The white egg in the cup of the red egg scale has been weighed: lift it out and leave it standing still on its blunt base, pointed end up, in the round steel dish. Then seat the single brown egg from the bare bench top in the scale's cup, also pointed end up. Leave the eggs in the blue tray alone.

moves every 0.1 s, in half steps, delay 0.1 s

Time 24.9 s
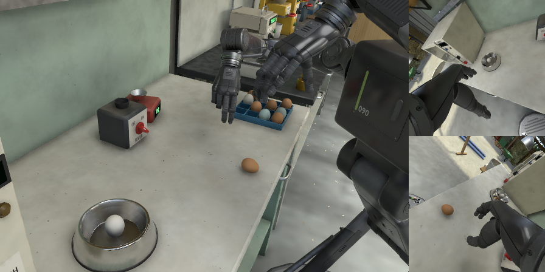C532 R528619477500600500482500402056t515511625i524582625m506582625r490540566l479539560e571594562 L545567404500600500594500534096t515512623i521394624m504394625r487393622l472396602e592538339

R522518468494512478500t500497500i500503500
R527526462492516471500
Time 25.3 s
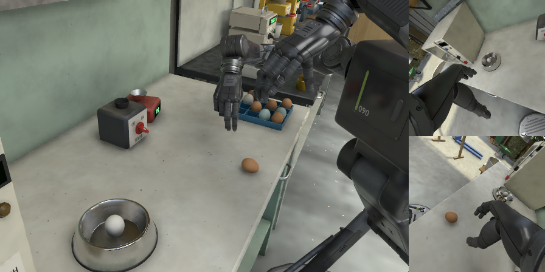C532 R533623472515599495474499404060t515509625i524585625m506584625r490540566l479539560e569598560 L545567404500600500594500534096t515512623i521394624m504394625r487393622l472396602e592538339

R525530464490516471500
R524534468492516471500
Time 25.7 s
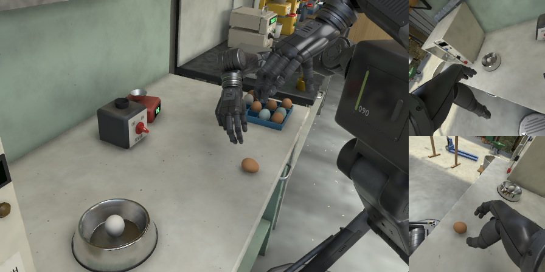C532 R538629464535593486463499407061t515509625i524585625m506585625r490540566l479539560e569604557 L545567404500600500594500534096t515512623i521394624m504394625r487393622l472396602e592538339

R507544489492514479500
R504530496495508486500
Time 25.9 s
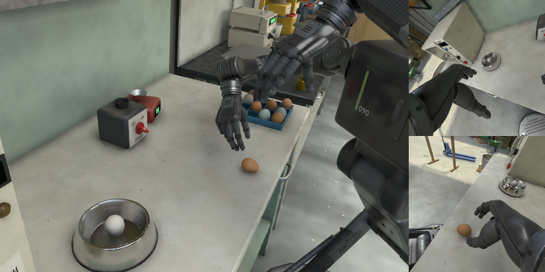C532 R540634463541589481458500409061t515509625i524585625m506585625r490540566l479539560e571607557 L545567404500600500594500534096t515512623i521394624m504394625r487393622l472396602e592538339

hold
hold
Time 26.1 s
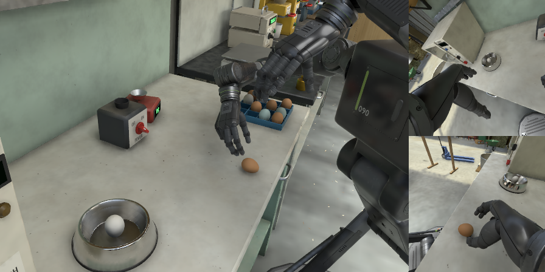C532 R540637462545587478456500410061t515509625i524585625m506585625r490540566l479539560e572609557 L545567404500600500594500534096t515512623i521394624m504394625r487393622l472396602e592538339

hold
R509518493t500501500i500499500m500499500
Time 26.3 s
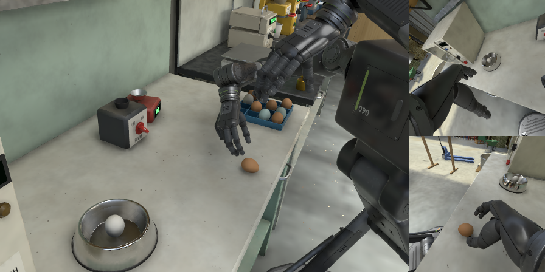C532 R540637462545587478456500410061t515509625i524585625m506585625r490540566l479539560e572609557 L545567404500600500594500534096t515512623i521394624m504394625r487393622l472396602e592538339

R517540489t500505500i500497501m500497500r500501499l500501499
R523552486500498500500t500502500i500497500m500498500r500501500l500501500
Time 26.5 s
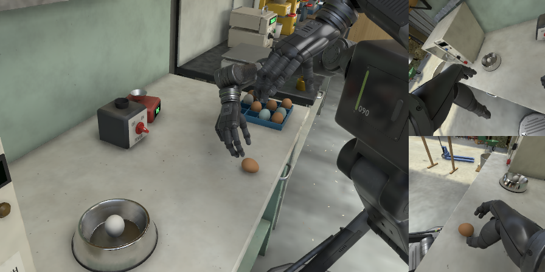C532 R541639462545587479456500410060t515509625i524584625m506585625r490540566l479539560e573609557 L545567404500600500594500534096t515512623i521394624m504394625r487393622l472396602e592538339

R523550486t500502500
R519542488m500499500r500500501l500500501
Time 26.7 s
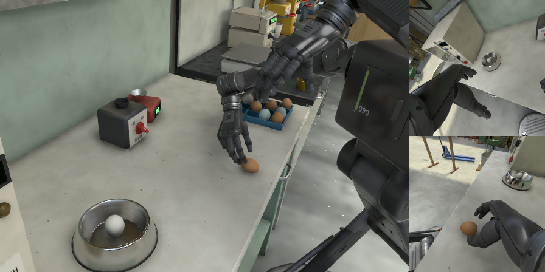C532 R543645461545587479457500410056t515511625i524582625m506583625r490541566l479540559e574611556 L545567404500600500594500534096t515512623i521394624m504394625r487393622l472396602e592538339

R513530493
R508516495
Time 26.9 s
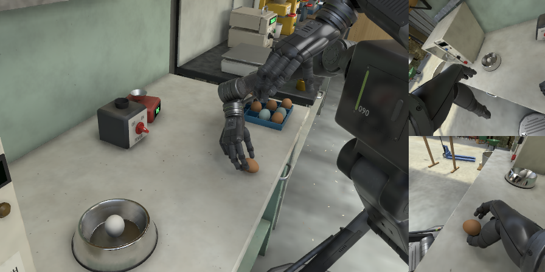C532 R545649460545587479457500410055t515512625i524582625m506582625r490541566l479540560e575613556 L545567404500600500594500534096t515512623i521394624m504394625r487393622l472396602e592538339

hold
R502498498
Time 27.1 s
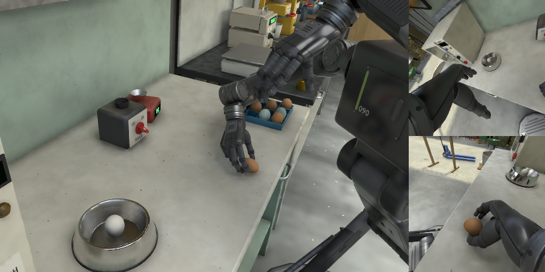C532 R546650459545587479457500410055t515512625i524582625m506582625r490541566l479539560e576614556 L545567404500600500594500534096t515512623i521394624m504394625r487393622l472396602e592538339

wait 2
Rt500504500i500495500m500495500
R500498500
